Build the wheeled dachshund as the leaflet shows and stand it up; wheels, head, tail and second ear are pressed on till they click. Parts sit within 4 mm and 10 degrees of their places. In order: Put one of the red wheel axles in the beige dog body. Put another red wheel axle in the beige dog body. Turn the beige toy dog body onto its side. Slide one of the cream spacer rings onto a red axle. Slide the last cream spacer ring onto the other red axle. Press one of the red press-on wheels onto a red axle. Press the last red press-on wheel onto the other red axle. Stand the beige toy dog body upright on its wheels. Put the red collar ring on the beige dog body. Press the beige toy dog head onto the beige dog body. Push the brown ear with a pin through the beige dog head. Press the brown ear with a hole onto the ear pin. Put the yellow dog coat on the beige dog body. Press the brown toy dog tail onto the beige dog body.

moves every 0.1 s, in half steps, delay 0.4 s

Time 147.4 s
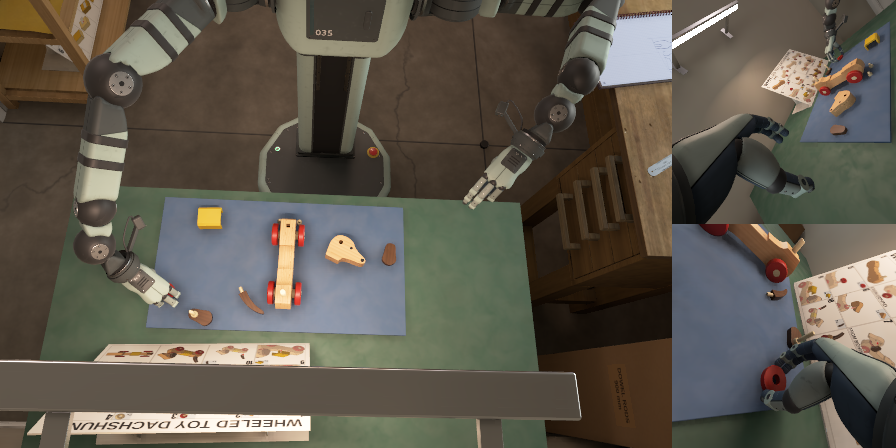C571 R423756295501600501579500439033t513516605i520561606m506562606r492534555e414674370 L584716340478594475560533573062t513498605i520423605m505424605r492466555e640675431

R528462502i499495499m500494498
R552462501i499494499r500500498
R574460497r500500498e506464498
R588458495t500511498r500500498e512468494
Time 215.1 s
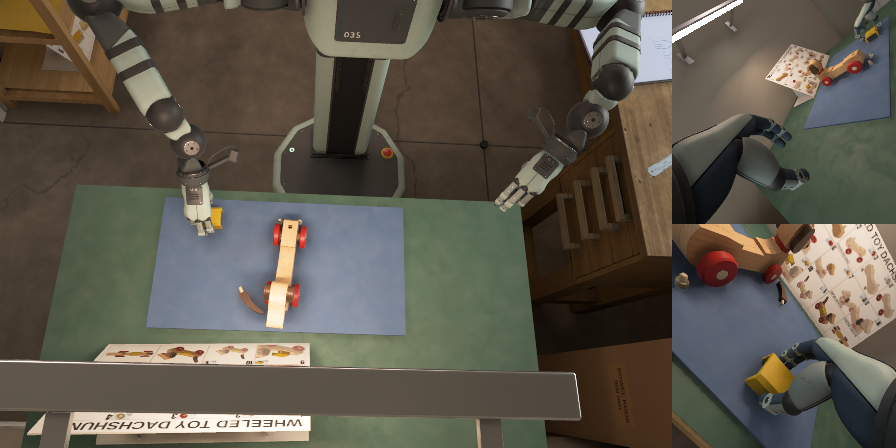C571 R442754336501600500503500400042t513511605i520566605m505566606r492534555e402668408 L599716338477595477561532573042t513488605i520433605m506434605r492466556e654682428

R500492502t501515498m500493498
R504476500t501515498i500492499m500491498r500500498
R514464494500492500500r500500498
R536462482502474498500r500500498
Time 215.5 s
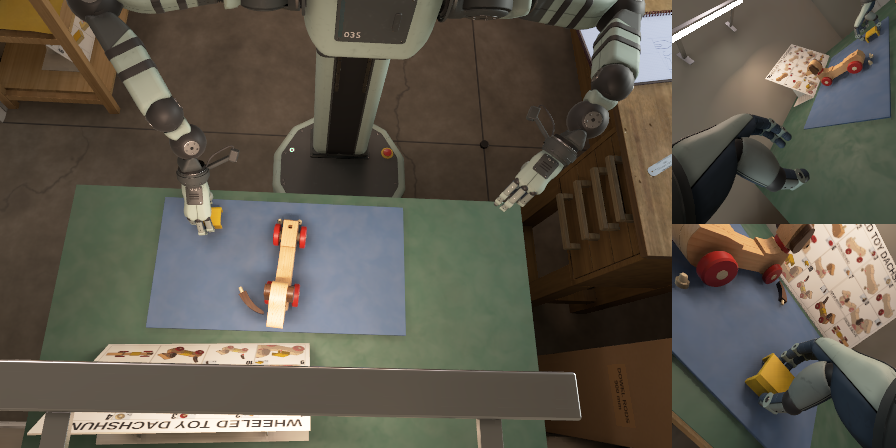C571 R442754336501600500503500400040t513512605i520565605m505565605r492534554e402668408 L599716338477595477561532573042t513488605i520433605m506434605r492466556e654682428

R554466470504458496500
R560470466504448496500r500500498
R562472466504444496500
R558474468502444496500
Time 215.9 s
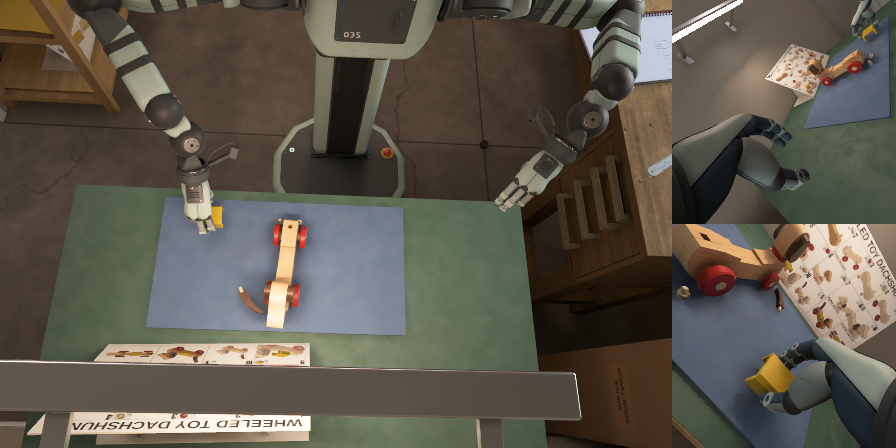C571 R444749335501600500508500400039t513512605i520564605m505564605r492534551e402667409 L599716338477595477561532573042t513488605i520433605m506434605r492466556e654682428

R556474470502444494500m500492498r500501498
R554474472504446494500
R554476472504446496500
R554476470504444496500e546486438
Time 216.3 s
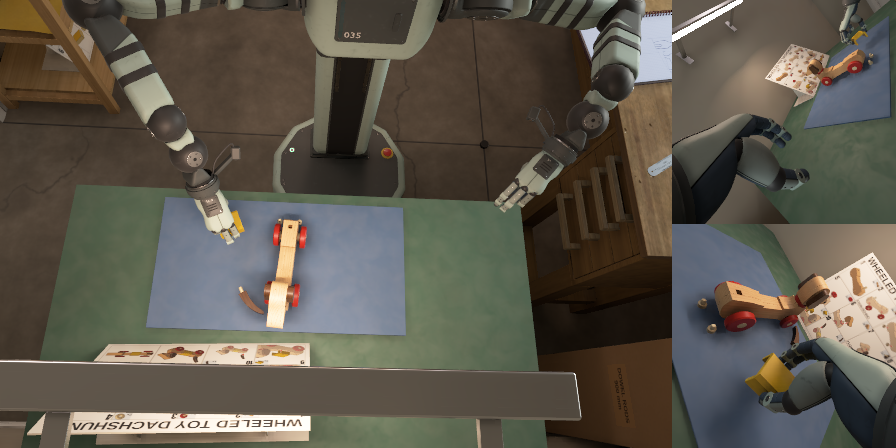C571 R457743328503600504544502410039t513512605i520564605m505564605r492534549e406660399 L599716338477595477561532573042t513488605i520433605m506434605r492466556e654682428

R554474470504444496500r499501499
R556474470504446494500
R560474468504444494500
R562478466504444496500
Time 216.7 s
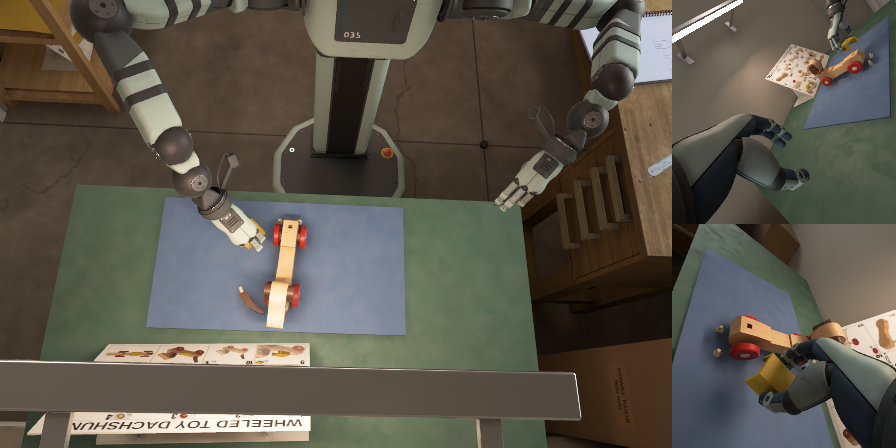C571 R469738322504600508575502434039t513512605i520564605m506564605r492535547e414655387 L599716338477595477561532573042t513488605i520433605m506434605r492466556e654682428

R556490470502452496500
R534516484502466496500
R510530498502482498500
R498520504
